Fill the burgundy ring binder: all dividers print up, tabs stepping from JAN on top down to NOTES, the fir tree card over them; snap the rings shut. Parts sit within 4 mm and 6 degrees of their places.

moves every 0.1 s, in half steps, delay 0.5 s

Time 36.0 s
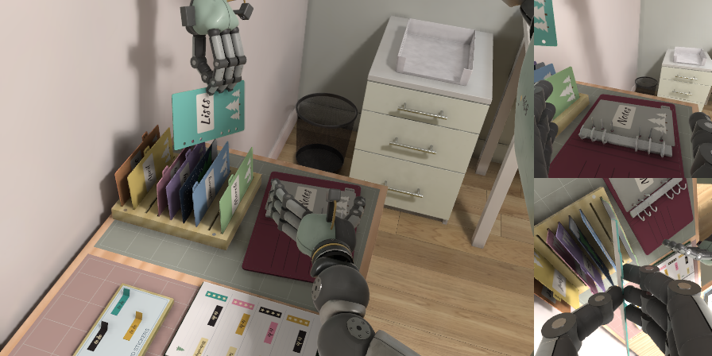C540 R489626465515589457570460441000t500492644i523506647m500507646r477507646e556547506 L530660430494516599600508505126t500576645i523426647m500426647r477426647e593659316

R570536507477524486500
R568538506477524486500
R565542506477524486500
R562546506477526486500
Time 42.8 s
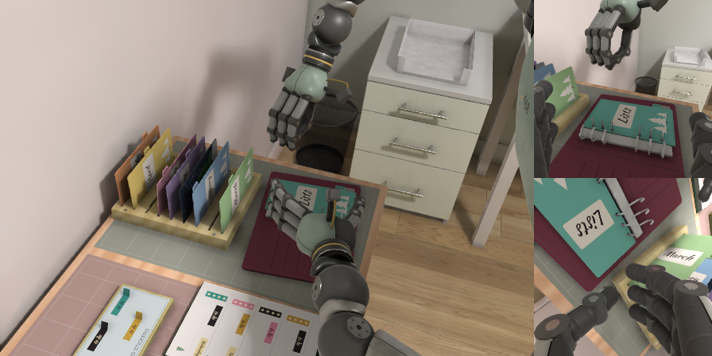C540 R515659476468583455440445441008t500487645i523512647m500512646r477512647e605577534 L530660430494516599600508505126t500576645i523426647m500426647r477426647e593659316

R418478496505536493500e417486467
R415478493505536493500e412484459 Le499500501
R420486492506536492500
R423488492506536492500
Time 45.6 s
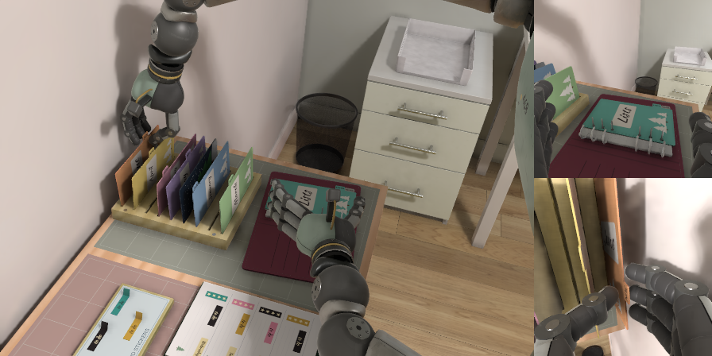C540 R451660472472596508409471529008t500487645i523512647m500512646r477512647e538574490 L530660430494516599600508505126t500576645i523426647m500426647r477426647e594659316

Rt500504500i500494500m500495500r500495500
Rt500504500r500495500
Rt500504500i500495499m500495500r500495500
R503490500t500504500m500496500r500496500
R503474500t500505498m500498499r500498499
R501448499t500510494i500494497m500496497r500495497
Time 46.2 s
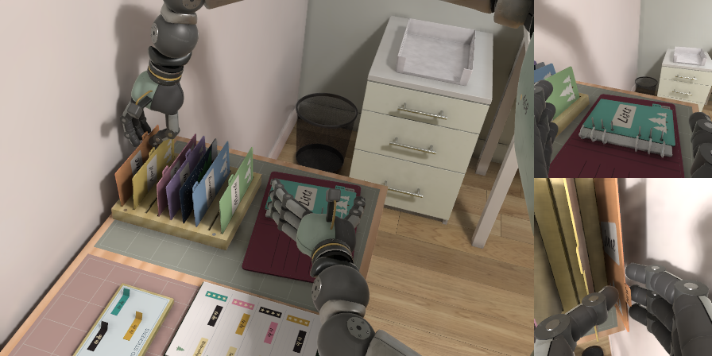C540 R451660472472596508409471529006t500488645i523510647m500511647r477511647e538574490 L530660430494516599600508505126t500576645i523426647m500426647r477426647e594659316

R504422499t500515492i500491496m500493496r500493496
R504412499
R503416497r500493497e500452492
R501438499e501456489
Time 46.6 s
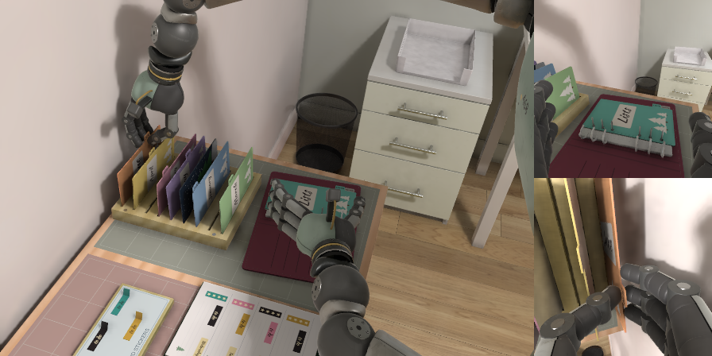C540 R451659472472596508409471529000t500490645i523506647m500507647r477507647e539573490 L530660430494516599600508505126t500576645i523426647m500426647r477426647e594659316

R501470499
hold
hold
hold
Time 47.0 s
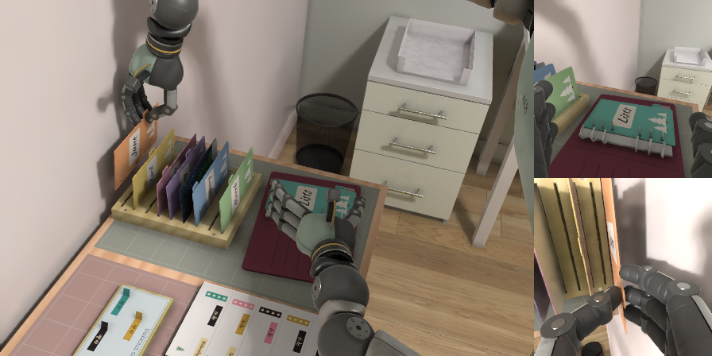C540 R451641472472596508409471529000t500492644i523505646m500506646r477506646e539564491 L530660430494516599600508505126t500576645i523426647m500426647r477426647e594659316

hold
hold
R504498499
hold
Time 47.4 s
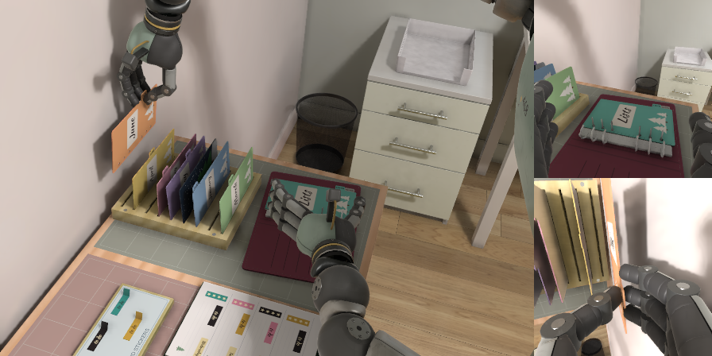C540 R451637472472596508409471529000t500492644i523505646m500506646r477506646e540561490 L530660430494516599600508505126t500576645i523426647m500426647r477426647e593660316

hold
R503498500
hold
R504494499
R510474499500498500500e503480500
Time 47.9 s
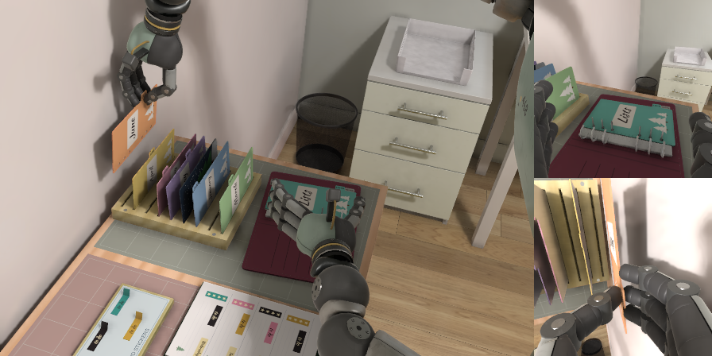C540 R451637472472596508409471529000t500492644i523505646m500506646r477506646e540561490 L530660430494516599600508505126t500576645i523426647m500426647r477426647e594660316

R517452498500496500500e511454503
R527446500504488499500e517446507
R535452503507478499500e523448514
R541458506511462498500e530440516
R546464507516446494500e535440515
R552468507520430493500e537452520
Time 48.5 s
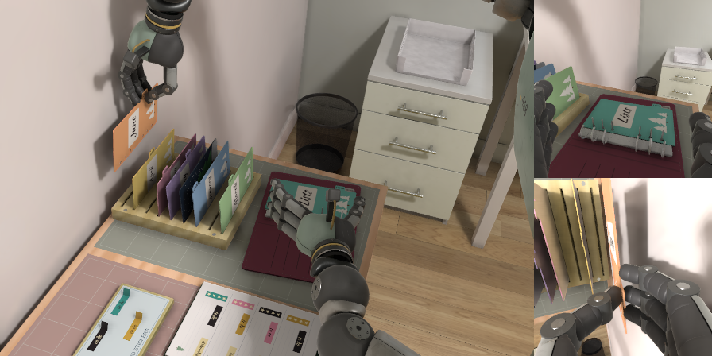C540 R453632472472596508408471528000t500492644i523505646m500506646r477506646e541556491 L529660430494516599600508505126t500576645i523426647m500426647r477426647e594659316

R556474509523420493500e541464528
R560480510523418493500e542468529
R565482512525416491500
R567486512525416491500
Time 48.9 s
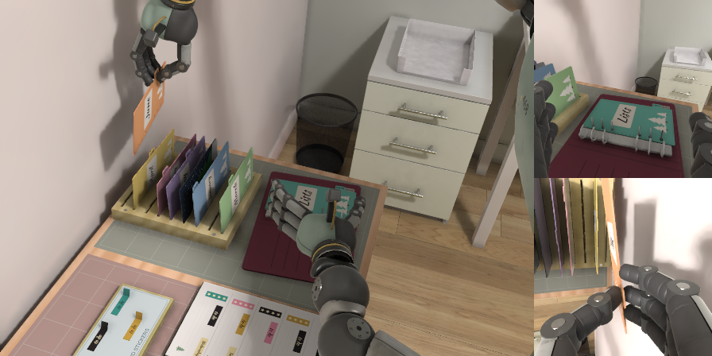C540 R461623473472596508404472499000t500492644i523505646m500506646r477506646e549543495 L530660430494516599600508505126t500576645i523426647m500426647r477426647e594659316

R569492511525416491500
R569496511526416493500
R569498511523416493500
R570502509522414491500
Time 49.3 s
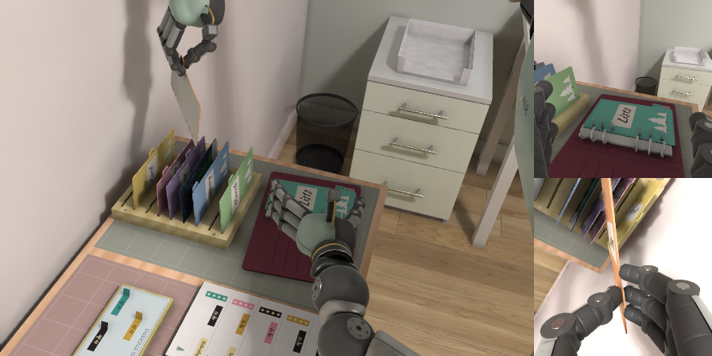C540 R472619475472596508419481445000t500492644i523505646m500506646r477506646e559535502 L530660430494516599600508505126t500576645i523426647m500426647r477426647e593659316

R570506509519414494500
R570510509514412495500
R569512511510412496500
R567516509506410500500
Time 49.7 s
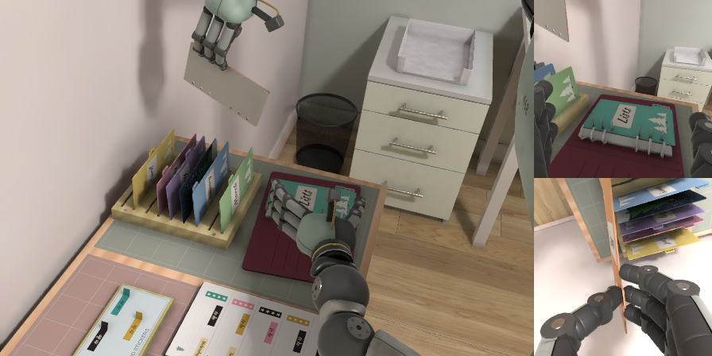C540 R489618478472596508475501403000t500492644i523505646m500506646r477506646e570533510 L530660430494516599600508505126t500576645i523426647m500426647r477426647e593659316

R566520508501410504500
R565522506500408508500e580574550
R561524505498408513500e576584542
R559528503496408517500
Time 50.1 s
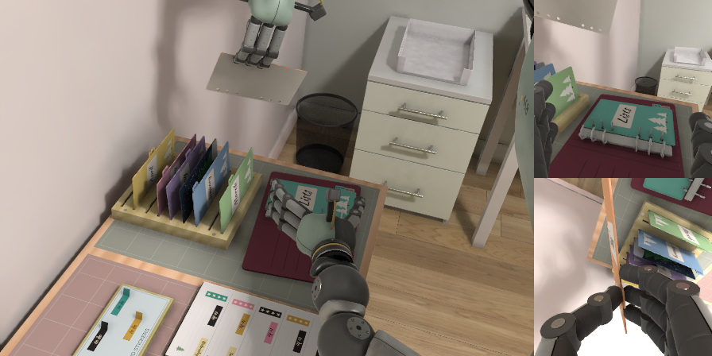C540 R502620480472596501533511406000t500492644i523505646m500506646r477506646e585537521 L530660430494516599600508505126t500576645i523426647m500426647r477426647e593659316

R555528501496410522500
R552532499497412527500
R548534497497412532500
R546536494495414537500
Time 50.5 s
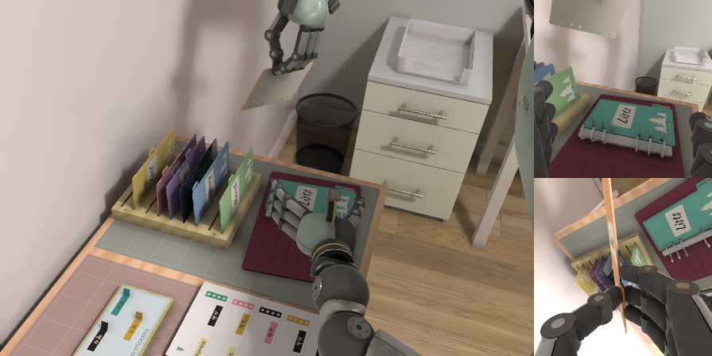C540 R518625482473594479589516457000t500492644i523505646m500506646r477506646e603552531 L530660430494516599600508505126t500576645i523426647m500426647r477426647e593660316

R543538494494418541500
R539542492493420544500
R532542490493424546500
R528544486489434545500
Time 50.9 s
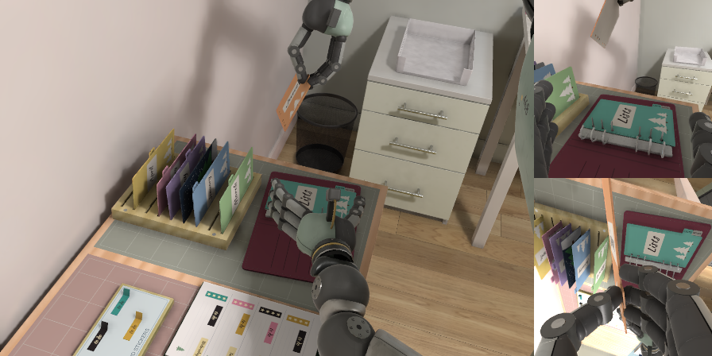C540 R530633481475588459592535519000t500492644i523505646m500506646r477506646e618567534 L530660430494516599600508505126t500576645i523426647m500426647r477426647e593660316

R526546484485446540500
R521548484483462532500
R517550482483476520500
R512552478484486509500
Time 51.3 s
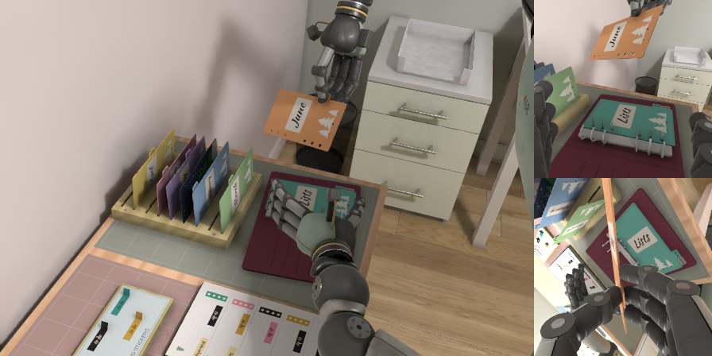C540 R538641480479577440550561561000t500492644i523505646m500506646r477506646e627576534 L530660430494516599600508505126t500576645i523426647m500426647r477426647e593660316

R510550475487492504500
R506552473490496501500e467504503 Le499498501
R501548475494500500500
R501540477
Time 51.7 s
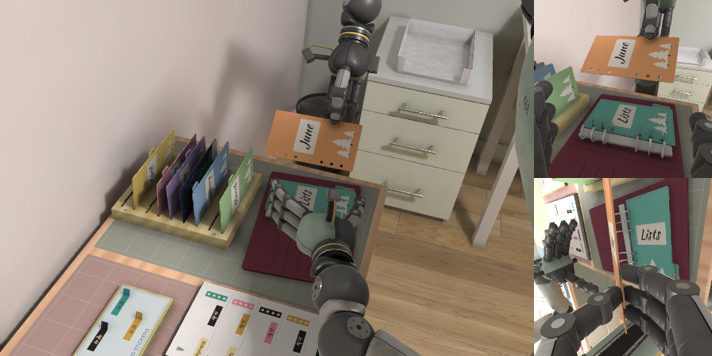C540 R542652476483564425514577562000t500492644i523505646m500506646r477506646e627577534 L530660430494516599600508505126t500576645i523426647m500426647r477426647e593660316

hold
R501498499
hold
R503500497
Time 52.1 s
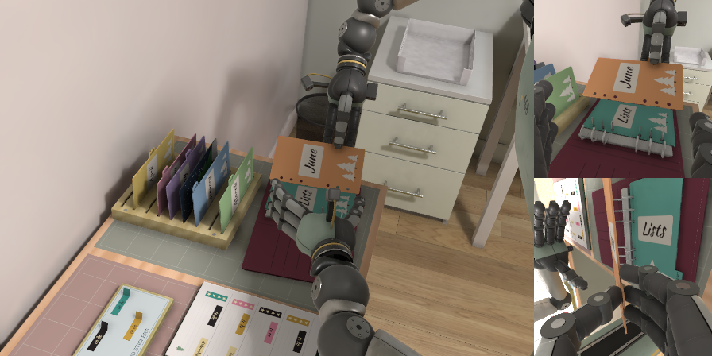C540 R543661472485558420511581557000t500492644i523505646m500506646r477506646e620577535 L530660430494516599600508505126t500576645i523426647m500426647r477426647e593659316

R502506496
R499514493501502499500
R499516493
R500516494501502499500
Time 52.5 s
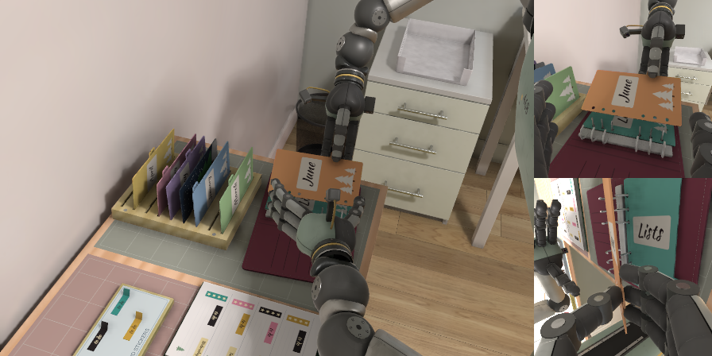C540 R543665470485557419511582556000t500492644i523505646m500506646r477506646e619578535 L530660430494516599600508505126t500576645i523426647m500426647r477426647e593659316

R502518496
R502520496
R500518497
R501516499
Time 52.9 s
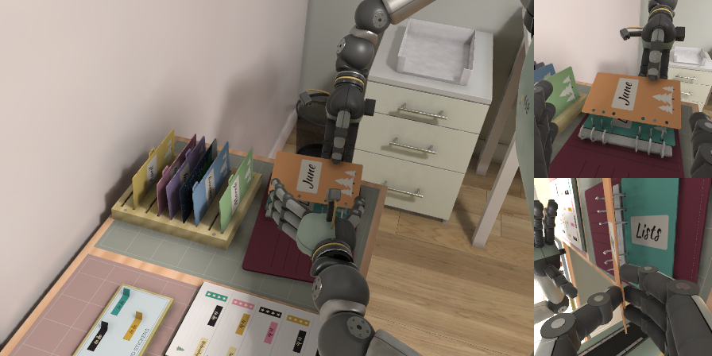C540 R543667469484558420512582556000t500492644i523505646m500506646r477506646e617578535 L530660430494516599600508505126t500576645i523426647m500426647r477426647e593659316

hold
hold
R503498497
hold
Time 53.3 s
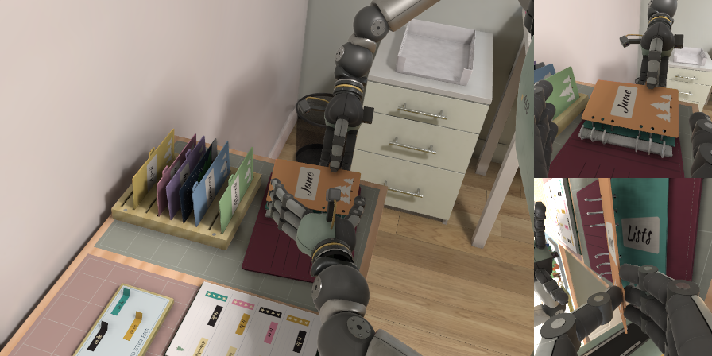C540 R543672469484558420513581557000t500492644i523505646m500506646r477506646e615579535 L530660430494516599600508505126t500576645i523426647m500426647r477426647e593659316

Rt500511495i500494498m500496499r500494498
R501498499t500504498i500498499m500499499r500498499
Rt500499500i500501500m500501500r500501500
hold
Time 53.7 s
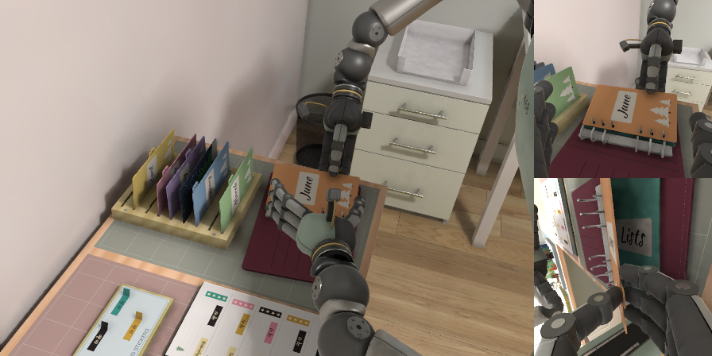C540 R543673469484558420513581557000t500492644i523505646m500506646r477506646e614580535 L530660430494516599600508505126t500576645i523426647m500426647r477426647e593659316

Rt500499500i500501500m500501500r500501500
Rt500499500
Rt500497500i500503500m500503500r500503500
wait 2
Ri500503500r500502500
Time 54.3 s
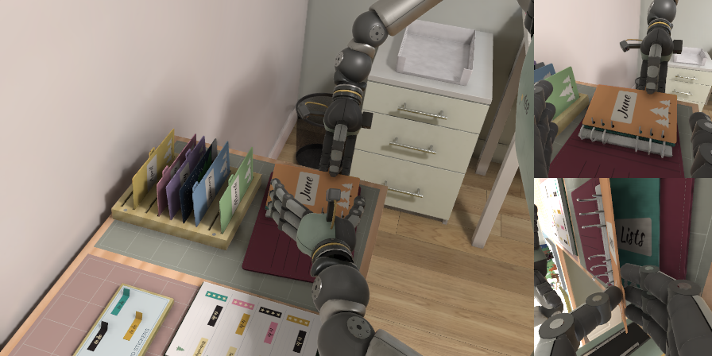C540 R543673469484558420513581557000t500490644i523507647m500508646r477508647e614580535 L530660430494516599600508505126t500576645i523426647m500426647r477426647e593659316

R501498499503500500500m500501500
R502504496508498500500m500501500
R499510493516498499500
R499516493524498497500
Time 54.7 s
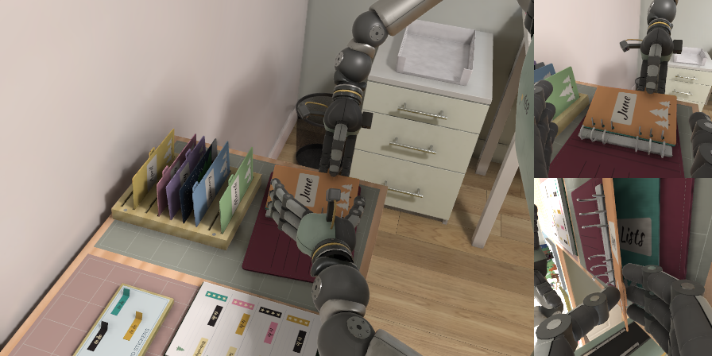C540 R543673469484558420513581557005t500487644i523510647m500510646r477511647e614580535 L530660430494516599600508505126t500576645i523426647m500426647r477426647e593659316

R502520496530498495500
R504516507527498494500
R506506519523500496500
R504494526521502497500
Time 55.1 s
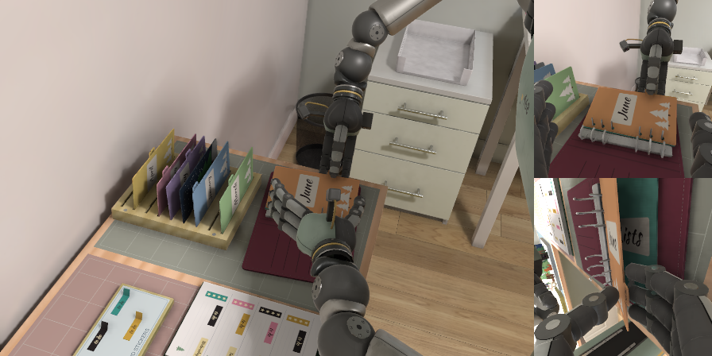C540 R543675468485563424513578562007t500487644i523512647m500511646r477512647e613579535 L530660430494516599600508505126t500576645i523426647m500426647r477426647e593659316

R502484523520506495500
R492472515515514492500
R483460508512524489500
R470454503509530489500t500499500
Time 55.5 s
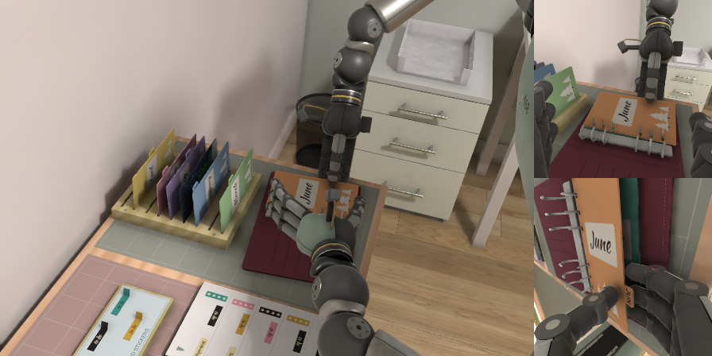C540 R543679471488577438515563576007t500487644i523512647m500512646r477512647e611579535 L530660430494516599600508505126t500576645i523426647m500426647r477426647e593659316

R465452497508534488500m500501500
R459454494508534488500e472480499
R454454490506534489500
R450456489506534489500
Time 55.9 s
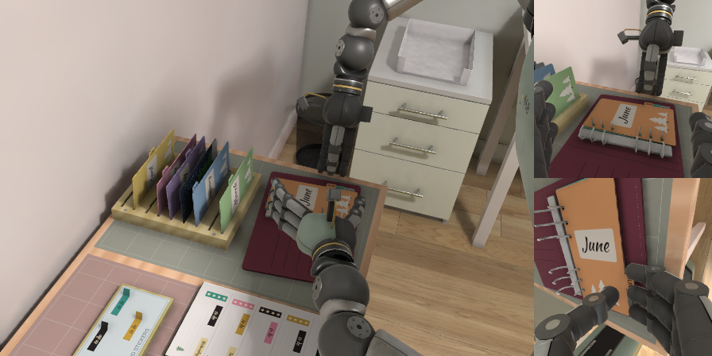C540 R540672475486586450530552580007t500487644i523512647m500512646r477512647e613577535 L530660430494516599600508505126t500576645i523426647m500426647r477426647e593659316

R448458485508534488500
R444460483508534488500
R440462481508534488500
R439466480506534489500
